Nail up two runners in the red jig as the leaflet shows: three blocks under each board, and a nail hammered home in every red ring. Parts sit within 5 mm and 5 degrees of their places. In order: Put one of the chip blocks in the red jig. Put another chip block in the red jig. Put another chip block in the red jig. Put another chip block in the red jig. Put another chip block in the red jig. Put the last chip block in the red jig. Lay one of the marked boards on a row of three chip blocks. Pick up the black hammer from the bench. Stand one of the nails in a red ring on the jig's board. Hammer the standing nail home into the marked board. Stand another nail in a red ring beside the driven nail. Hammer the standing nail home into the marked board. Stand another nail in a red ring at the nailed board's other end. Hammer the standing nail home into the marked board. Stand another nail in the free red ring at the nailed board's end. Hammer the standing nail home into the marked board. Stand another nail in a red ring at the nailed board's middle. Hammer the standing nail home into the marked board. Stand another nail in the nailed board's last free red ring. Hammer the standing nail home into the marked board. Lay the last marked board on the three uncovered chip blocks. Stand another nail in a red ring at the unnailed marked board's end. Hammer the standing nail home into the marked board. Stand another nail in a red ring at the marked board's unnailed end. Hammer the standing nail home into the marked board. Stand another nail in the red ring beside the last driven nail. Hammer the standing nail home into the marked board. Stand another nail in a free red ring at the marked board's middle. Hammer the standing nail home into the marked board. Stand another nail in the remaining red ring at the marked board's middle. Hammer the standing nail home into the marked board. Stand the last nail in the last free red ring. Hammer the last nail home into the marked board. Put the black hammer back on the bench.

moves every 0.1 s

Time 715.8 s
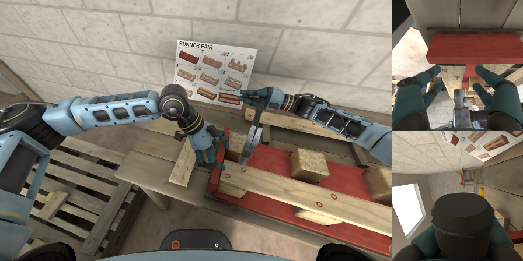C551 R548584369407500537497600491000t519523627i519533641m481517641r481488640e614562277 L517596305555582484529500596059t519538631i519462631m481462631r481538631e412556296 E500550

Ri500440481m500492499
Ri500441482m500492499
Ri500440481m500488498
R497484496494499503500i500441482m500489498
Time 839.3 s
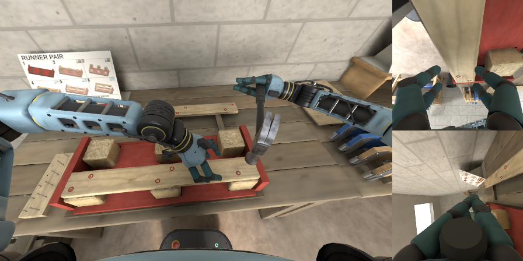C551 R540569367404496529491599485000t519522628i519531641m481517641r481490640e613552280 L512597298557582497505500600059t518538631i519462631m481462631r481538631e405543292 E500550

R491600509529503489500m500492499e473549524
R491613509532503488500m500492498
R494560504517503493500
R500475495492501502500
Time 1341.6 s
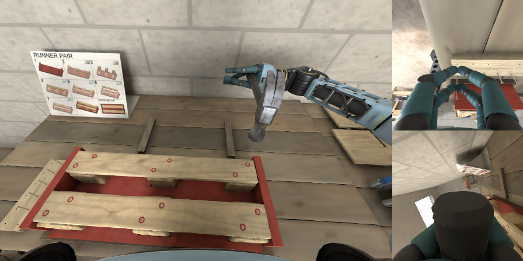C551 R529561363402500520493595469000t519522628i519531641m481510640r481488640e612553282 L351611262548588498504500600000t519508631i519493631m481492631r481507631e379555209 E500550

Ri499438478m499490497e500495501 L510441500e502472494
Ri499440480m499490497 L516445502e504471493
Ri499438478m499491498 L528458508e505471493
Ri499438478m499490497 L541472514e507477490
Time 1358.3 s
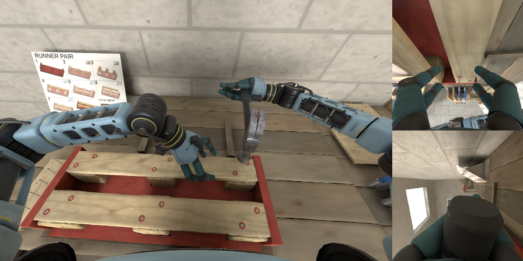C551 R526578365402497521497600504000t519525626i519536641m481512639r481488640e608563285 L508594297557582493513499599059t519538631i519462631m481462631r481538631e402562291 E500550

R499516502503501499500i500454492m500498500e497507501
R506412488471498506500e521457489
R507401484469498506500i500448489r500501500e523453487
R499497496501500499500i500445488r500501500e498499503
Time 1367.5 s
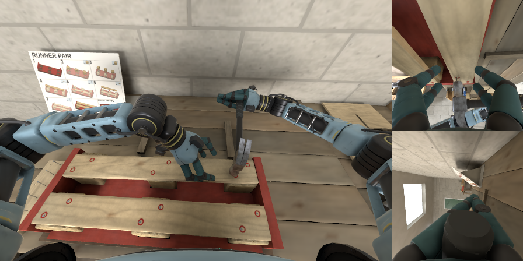C551 R526581367402494521495600503000t519522628i519531641m481511640r481487640e605564285 L508594296557582493513500599059t519538631i519462631m481462631r481538631e402561288 E500550

R500497496501501500500m500498500r500501500e499500501
R493584508525502493500i500442481m500490499e471543516
R493594512527502493500m500497500e469546516
R498537504506501496500i500439478e490515505
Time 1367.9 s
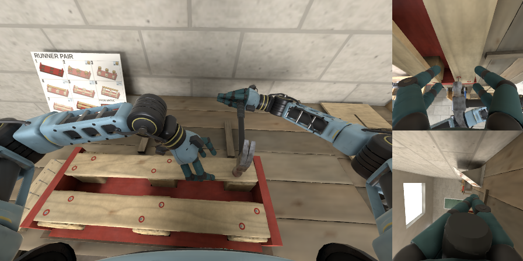C551 R526589369402494521497599514000t519522628i519531641m481509640r481488640e602569287 L508594297557582493513500599059t519538631i519462631m481462631r481538631e402561289 E500550

R504477491481500497500e515478494
R508455485472500498500m500502500r500501500e523466490
R506464488479500499500i500440480r500501500e516473492
R503483495488500500500m500499500e505486499
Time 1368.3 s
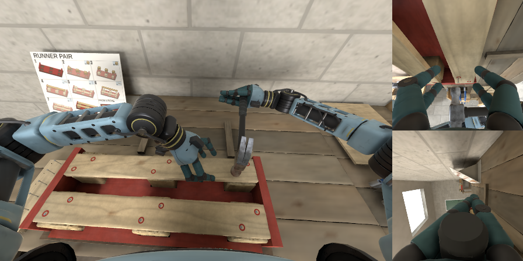C551 R528581366402500521499600493000t519522628i519531641m481518641r481487640e608561285 L508594296557582493513500599059t519538631i519462631m481462631r481538631e402561290 E500550

Ri500439478m500496499e499494503
Rm500495499
Rm500492499
R499490499496500501500i500440480m500490498
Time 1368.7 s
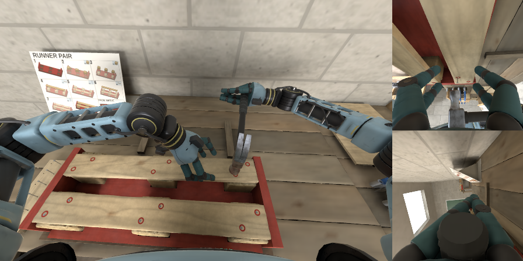C551 R528580366402501521499600491000t519522628i519531641m481520641r481488640e608560284 L508594296557582493513500599059t519538631i519462631m481462631r481538631e402561289 E500550

R501475502495499504500i500439478m500489498
R505436509484498508500i500440480m500488498
R513378515461497512500i500438478m500489498e495449508 Le500499500
R511389510461497509500m500488498e496450506
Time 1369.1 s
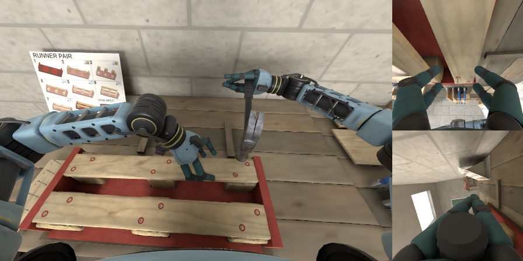C551 R530561369402496520491597479000t519522628i519531641m481517640r481488640e608554285 L508594296557582493513500599059t519538631i519462631m481462631r481538631e402561289 E500550

R499493497493500500500e499496501 Le499499500
R484616486533503490500e495553501
R477689483559506486500m500496499e481591502
R483645485547505489500m500503501e481570501
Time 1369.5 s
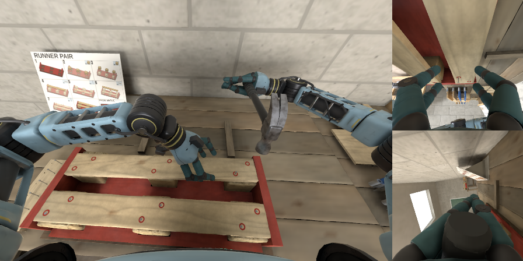C551 R528579368402496520496600498000t519522628i519531641m481505638r481488640e605563287 L508594297557582493513500599059t519538631i519462631m481462631r481538631e402561290 E500550

R497514496503502498500e501505498
R512385506462498507500i500438478m500504501r500501500e518443498
R521312512441496513500e515413500 Le500501500
R517354507452497511500i500443482r500502500e504433503
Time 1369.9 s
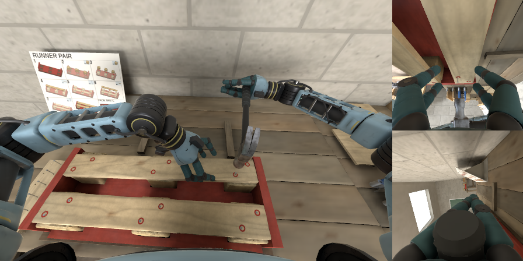C551 R530564369402495520492598481000t519521628i519530641m481519641r481487640e607555285 L508594296557582493513500599059t519538631i519462631m481462631r481538631e402561289 E500550

R501483497491500500500i500459491m500490499e500491500 Le499501500
R485614489534503491500i500457490m500494499e495552500
R477688484560506485500m500496499e482591502
R482644485548505488500i500449488m500499500e481571501
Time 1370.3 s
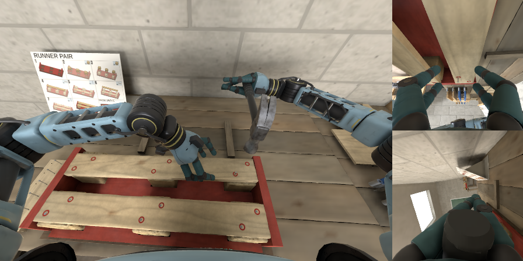C551 R529571368402497519494599486000t519524626i519534641m481511640r481487640e606563286 L508594297557582493513500599059t519538631i519462631m481462631r481538631e402561290 E500550

R498513494504502498500i500448488e501508498
R513384506462497508500i500444485e516444499
R523313513439495514500i500443485r500502500e513411502 Le500498500
R517354508450495512500i500443483r500501500e503432504
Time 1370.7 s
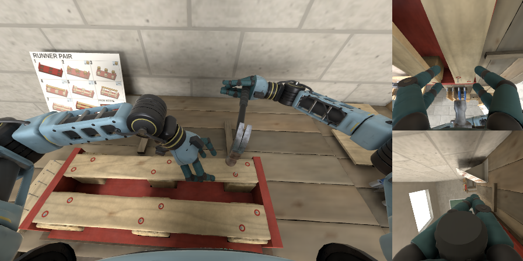C551 R529564369402495520492598482000t519523627i519532641m481522641r481487640e608556285 L508594296557582493513500599059t519538631i519462631m481462631r481538631e401561289 E500550

R501484497490499501500i500439480e500490501 Le500503500
R484613488534503490500i500438479m500489498e495550501
R477688483560505485500i500438478e481590502
R482643484548505488500i500437478m500499500e481572501
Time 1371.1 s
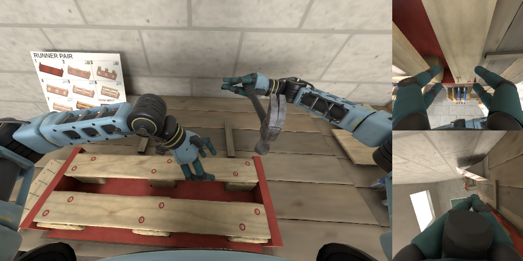C551 R527580367402497520496600497000t519522627i519532641m481509640r481487640e606563286 L508594297557582493513500599059t519538631i519462631m481462631r481538631e402561289 E500550

R498512495504502499500m500501500e500508499
R512384507462498507500i500440480r500501500e517442499
R522312513442496513500i500438478r500505499e514411500
R516354508452497511500i500445483r500503499e505434501
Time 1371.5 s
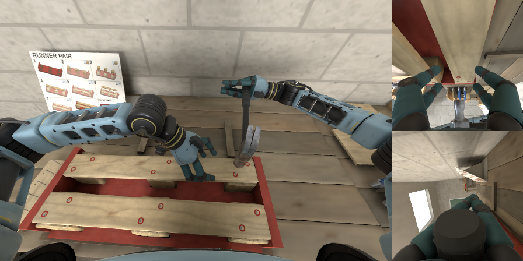C551 R529564368402496520492598481000t519521628i519530641m481521641r481487640e608555285 L508594296557582493513500599059t519538631i519462631m481462631r481538631e402561289 E500550

R501483497492500501500i500459491r500503499e501491499
R485614488534503491500m500491498e495553500
R477688484560506485500i500452489e481590503
R482643484548505488500m500499500r500502500e481571501
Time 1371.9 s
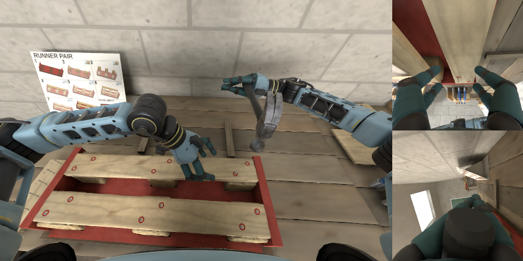C551 R529571368402496519494599486000t519524626i519534641m481509640r481489639e606563286 L508594297557582493513500599059t519538631i519462631m481462631r481538631e402561290 E500550

R497513494505502498500i500446486r500501500e501506498
R513384506462497507500i500445486e517443498
R523312513439495513500i500441483e514410501 Le500498500
R517354508450495511500i500450488m500495499e504433502
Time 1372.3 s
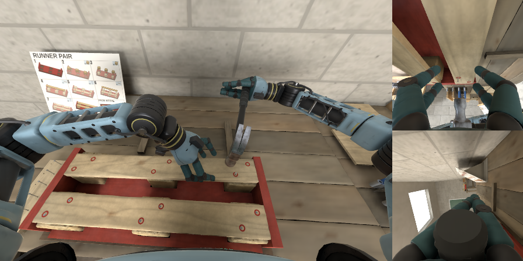C551 R529565368402496520492598482000t519523627i519532641m481522641r481490640e608556285 L508594296557582493513500599059t519538631i519462631m481462631r481538631e402561289 E500550

R501483497490500501500i500454490e500490502
R484613488534503491500i500453490m500492499e495551500
R477687483560506486500i500448487m500494499e481590503
R483642484548505489500i500445486m500498500e480571502
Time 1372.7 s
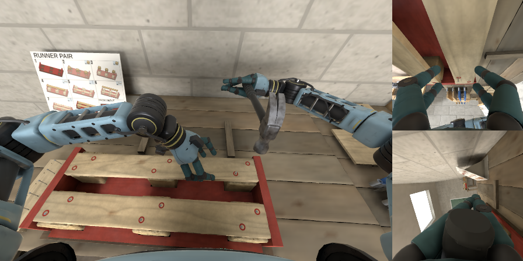C551 R527580367402496520496600497000t519524627i519534641m481512640r481490640e606563286 L508594297557582493513500599059t519538631i519462631m481462631r481538631e402561289 E500550

R498512495504502498500i500443484e500506500
R512384507462498507500i500440482m500498500e518443497
R521312513440496513500i500438480m500499500r500503500e515412500 Le500500500
R516354508452497511500i500443483m500498500e506434500
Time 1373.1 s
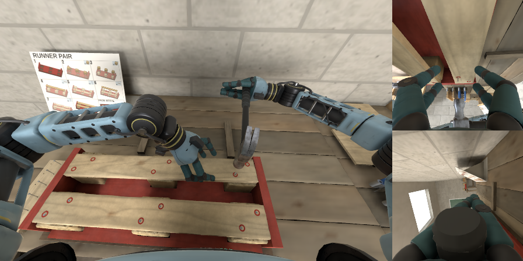C551 R529565368402495520492598481000t519522628i519531641m481522641r481490640e608556285 L508594296557582493513500599059t519538631i519462631m481462631r481538631e401561289 E500550

R501482497491500500500i500456490e500493499
R485613488534503490500i500453489m500494499e495551500
R477687483560505485500i500450488m500494499r500498500e481589502
R482643484548505489500m500496499r500499500e480569502
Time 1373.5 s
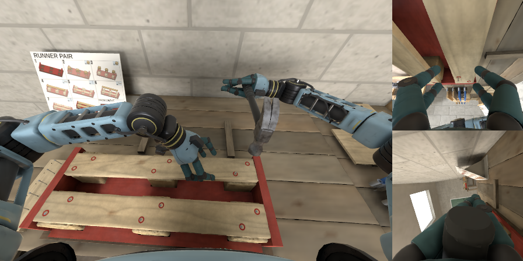C551 R527581367402497520496600497000t519524627i519534641m481514640r481489640e606563286 L508594297557582493513500599059t519538631i519462631m481462631r481538631e401561289 E500550

R497512495504502499500i500445485e500506499
R509423504473499504500i500442483r500499500e514460499
R512432506473498501500i500442484r500504499e510462503
R507483504485499498500i500438480m500498500e499485506
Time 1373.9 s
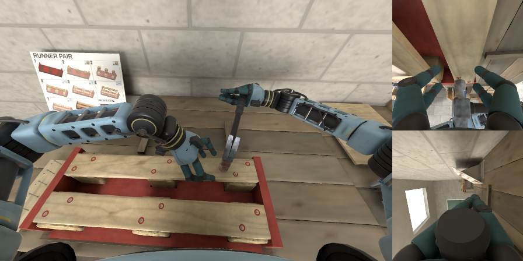C551 R528578366402498521496600494000t519523627i519533641m481518641r481488640e608561285 L508594296557582493513500599059t519538631i519462631m481462631r481538631e402561289 E500550

R502510504i500439481e495497506
Rm500495499e496501504
Ri500438478
Ri500437478m500488498
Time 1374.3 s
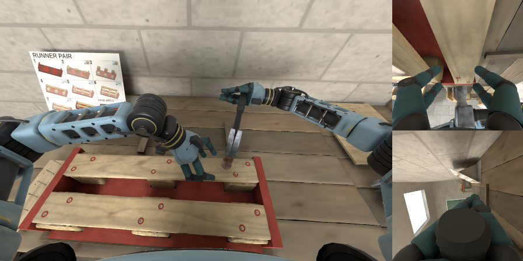C551 R529581367402500521498600492000t519523627i519532641m481520641r481489639e607561285 L508594296557582493513500599059t519538631i519462631m481462631r481538631e402560289 E500550

Rm500488498
R500491497495499501500t500533463m500487498
R500476495495499504500m500487498
R504436497484498508500m500487498e506476499
